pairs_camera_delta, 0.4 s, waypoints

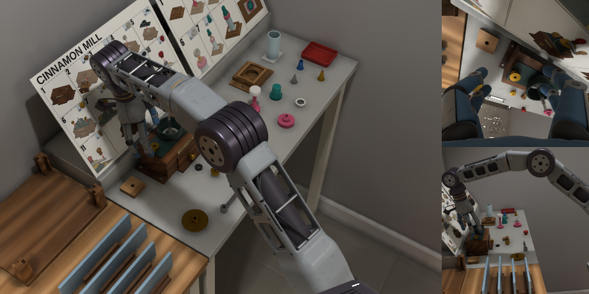R -193 -27 1440, 21 65 73, 5 -75 66, 93, tips 18 -55 147, 18 55 147, -18 54 147, -18 -55 147. Camera 1194, 1 -66 -75

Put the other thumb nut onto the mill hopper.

position x=+20 y=-23 z=-27 rotation rx=-1.3 ry=-5.7 rz=-4.6 grip=-24 thumb thumb_x=+0 thumb_y=+14 thumb_z=-1 index index_x=+0 index_y=-10 index_z=-1 middle middle_x=+0 middle_y=-10 middle_z=-1 ring ring_x=+0 ring_y=+9 ring_z=-1
